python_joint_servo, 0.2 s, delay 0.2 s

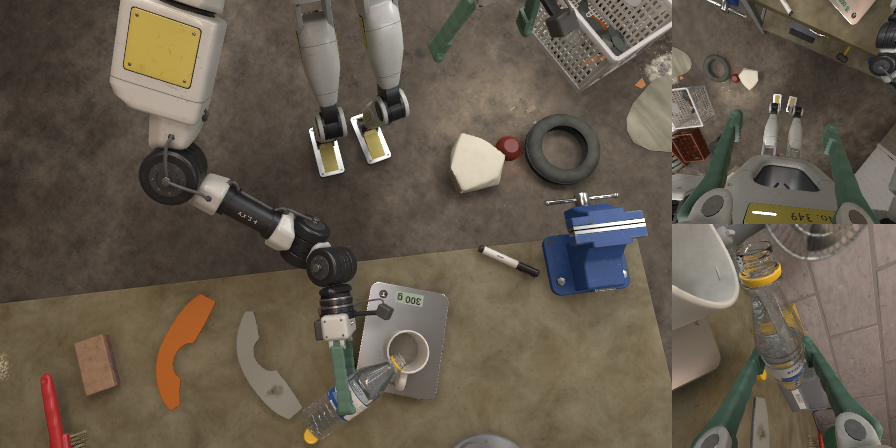R joints 76 32 -81 82 46 -47 -27, 826 -287 111, 98 -17 -12, 8 -22 97, 54. L joints 164 14 -86 116 -80 49 -163, 350 61 401, 0 0 -100, 0 -100 0, 124. Torso joints 480. Camera 676 -266 1045, -18 6 -98, 30 96 0
right.servo_j([1.323, 0.559, -1.420, 1.437, 0.798, -0.828, -0.468])
right.gripper.move(0.054)
left.servo_j([2.870, 0.248, -1.508, 2.017, -1.399, 0.860, -2.837])
left.gripper.move(0.124)
torso.move(0.480)

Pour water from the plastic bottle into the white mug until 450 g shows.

right.servo_j([1.332, 0.556, -1.439, 1.433, 0.825, -0.826, -0.510])
right.gripper.move(0.052)
left.servo_j([2.869, 0.249, -1.507, 2.018, -1.398, 0.860, -2.835])
